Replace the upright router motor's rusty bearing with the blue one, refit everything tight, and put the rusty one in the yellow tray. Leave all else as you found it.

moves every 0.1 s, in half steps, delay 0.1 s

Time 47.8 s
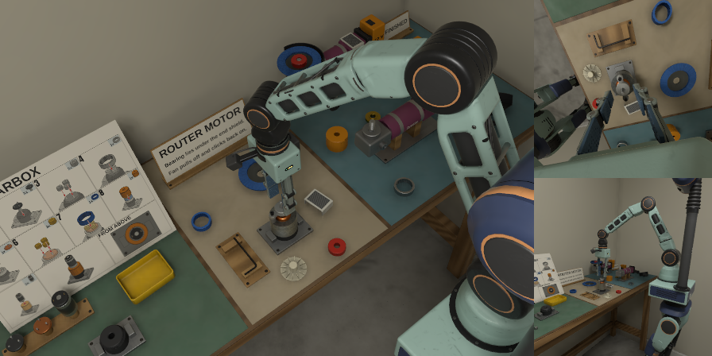C553 R482746420500600500443500582046e544626383

R502514499500500500460
R500504500500500500460
R500500500500500500466
hold
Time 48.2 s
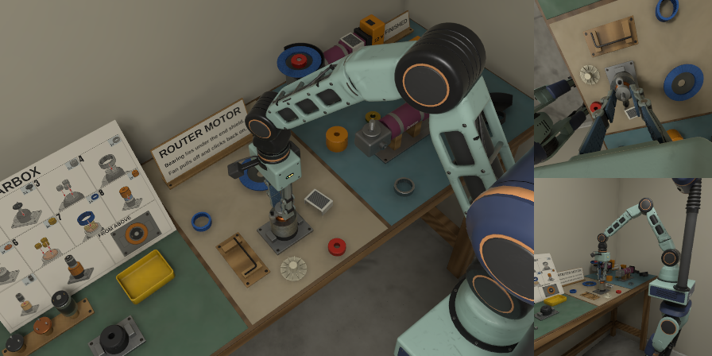C553 R482751419500600500443500582031e543627385

hold
hold
hold
R498496501
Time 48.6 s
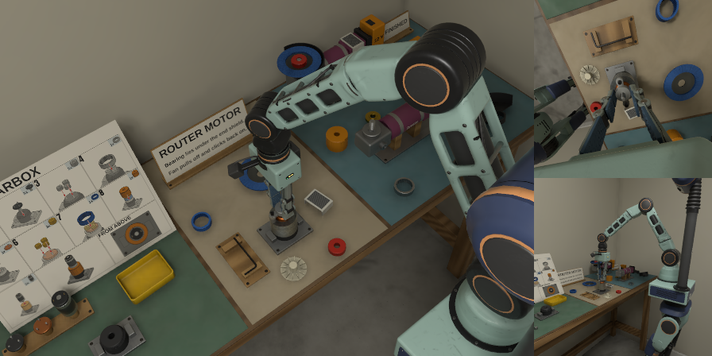C553 R482751419500600500442500582031e543627385

R498492501
R500486500
R500482500
R500486500
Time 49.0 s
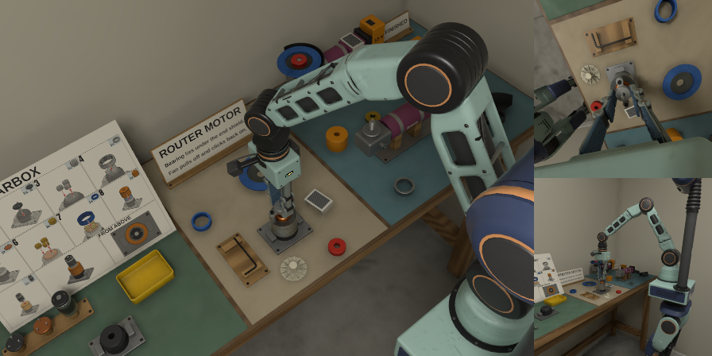C553 R482749419500600500443500582031e543627384

hold
hold
R500468500
R495442503
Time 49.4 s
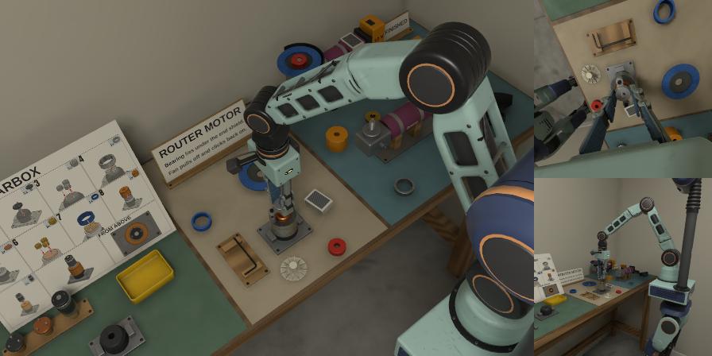C553 R482747419500600500443500582031e544626384

R464456522
R431498544e448536531
R417542552e428556547
R423572546
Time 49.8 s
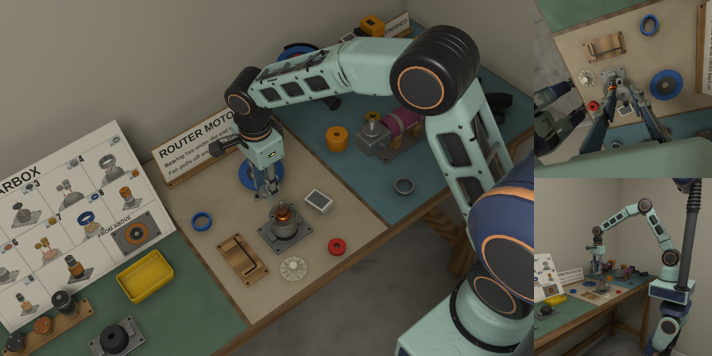C553 R472741426500600499442501582031e541628385

R441592538
R455604529
R472596519
R486580508
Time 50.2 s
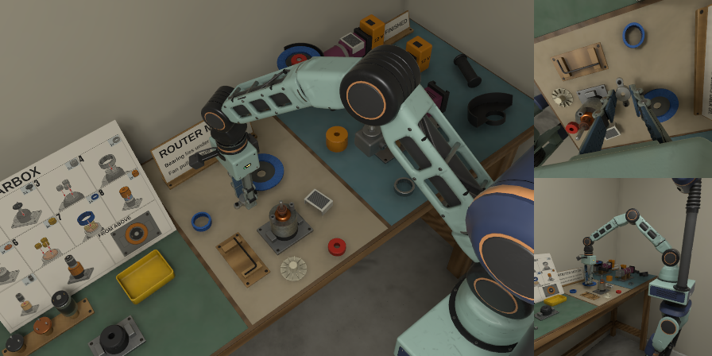C553 R460761433501600499443501582031e526643396

R497554502
R500534500
R500518500
R500510500500500500513
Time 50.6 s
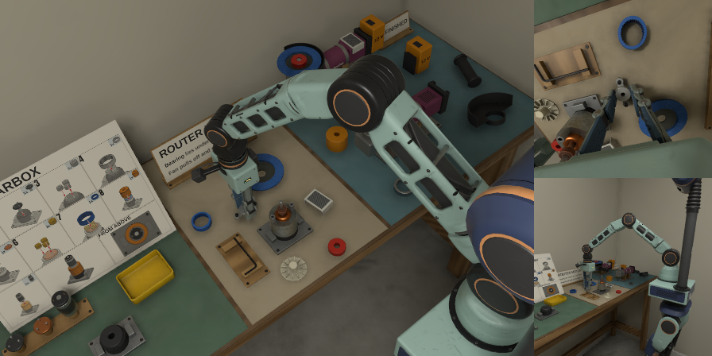C553 R459772434500600500443500582031e522650399

hold
hold
hold
hold
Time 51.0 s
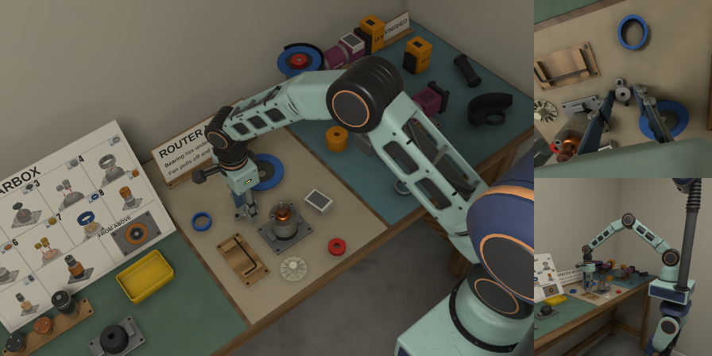C553 R459773434500600500442500582044e521651399

hold
R500486500
R502464499500500500497
R505428497
R514398492500500500495
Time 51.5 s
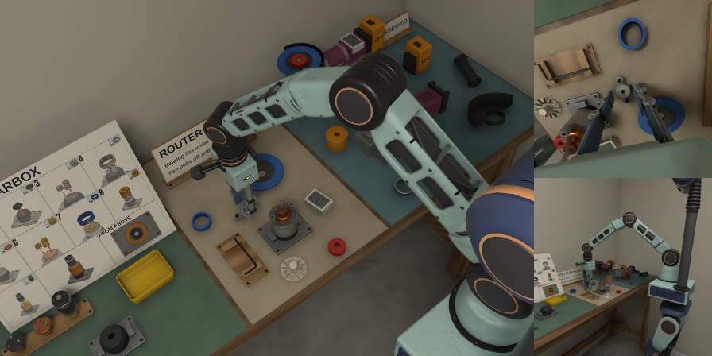C553 R459767433500600500443500582041e522649398

R527388484
R544396472500500500496
R564418459
R580442450
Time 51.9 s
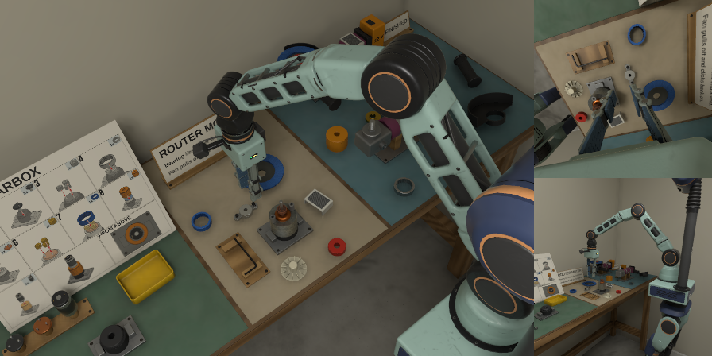C553 R465747430499600500443499582033e533635391

R576476452
R561508461
R534542480
R513560495
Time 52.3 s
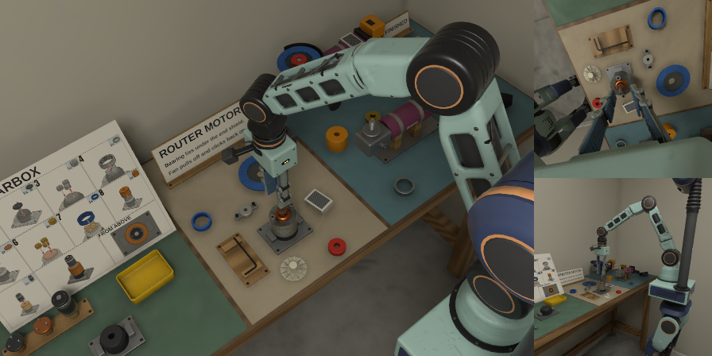C553 R480740420499600501442499582034e545624381

R500554500
R500536500499500498466
R500516500
hold
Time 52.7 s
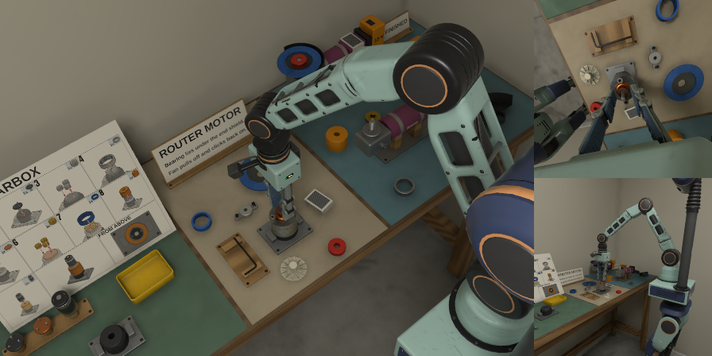C553 R482751419500600500443500582033e542627385

hold
hold
hold
hold
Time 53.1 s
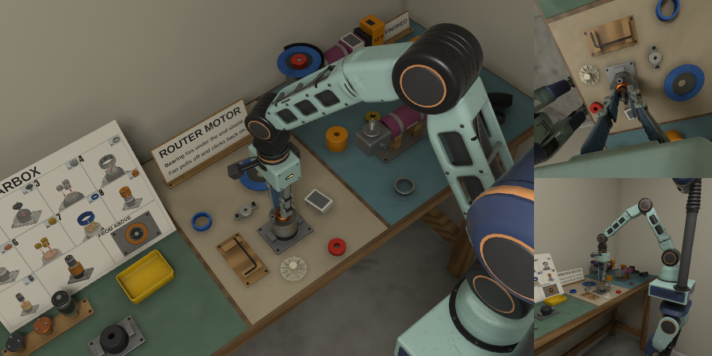C553 R482752419500600500443500582021e542627385

hold
R500488500
R500474500
R500452500
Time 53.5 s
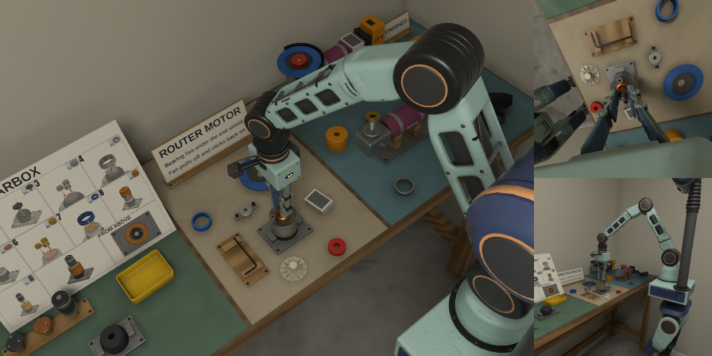C553 R482750419500600500443500582021e542627384

R493440497500504500500
R454458485498518501500
R410488470498532504500
R390512463499540503500
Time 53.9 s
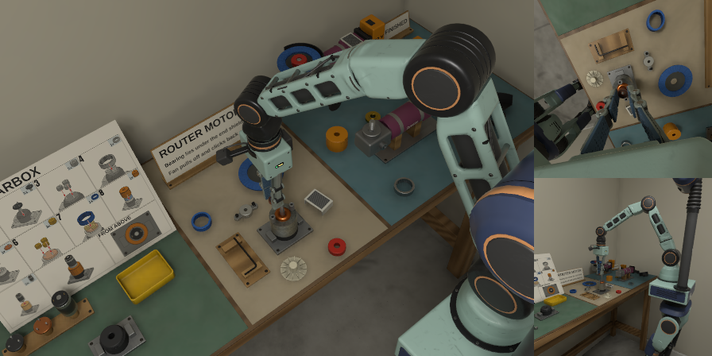C553 R476740417499600499450500587021e544625381

R387522463499540503500
R390528463499540505500
R391534465499540505500
R390534463499540505500
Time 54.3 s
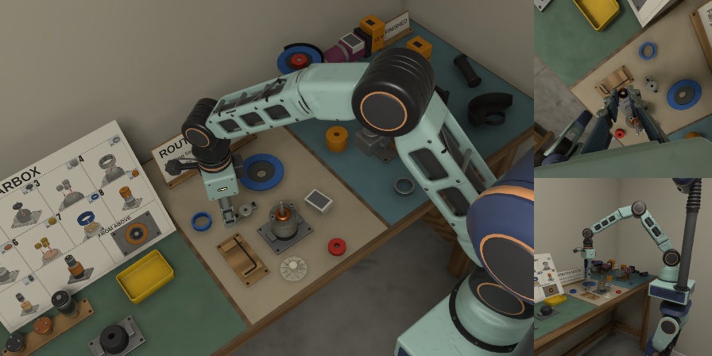C553 R451745409498600498479501598021e528634382

R390534463500542507500
R391536465500542507500
R392538467501540506500
R391542465501540506500
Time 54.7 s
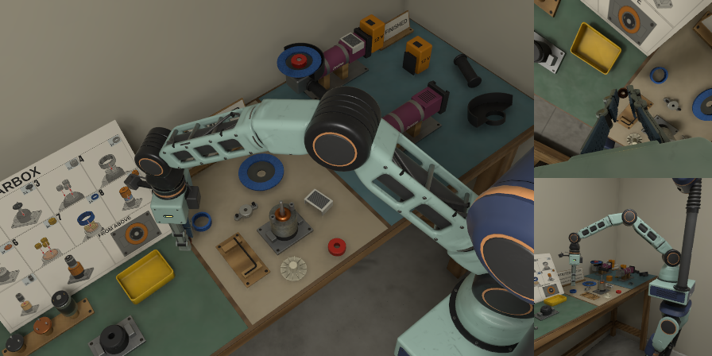C553 R428753401494600499510502600021e511647379

R392542464501540506500
R411540472501540506500
R431536478502538508500
R462522490501524506500
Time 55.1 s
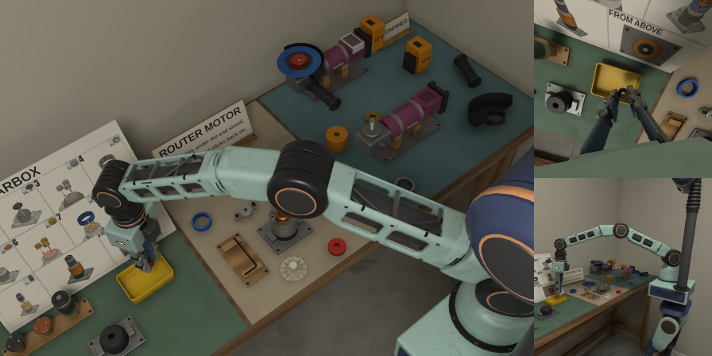C553 R407762394492600502539502592021e496667373

R487506498
hold
hold
hold
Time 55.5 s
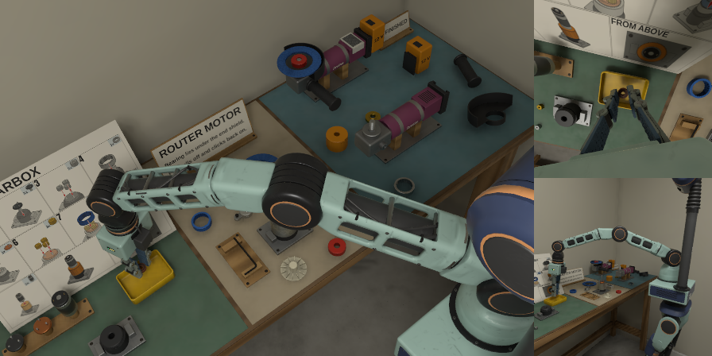C553 R404763393490599503545502589021e494672371

hold
R501500502
hold
R501502502
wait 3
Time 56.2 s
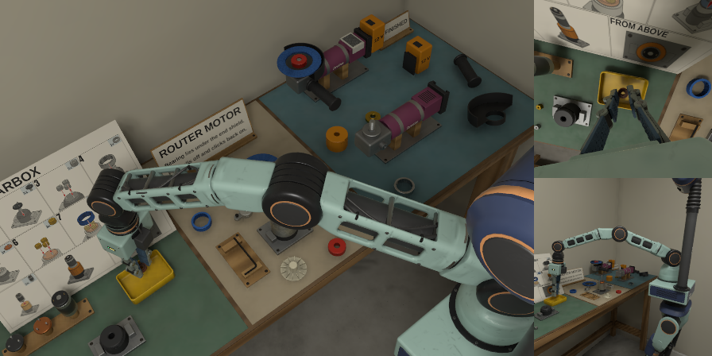C553 R404764394490599503545502589021e494672372

R505526497500502500500
R510548494
R506546494
R502524499500500500510
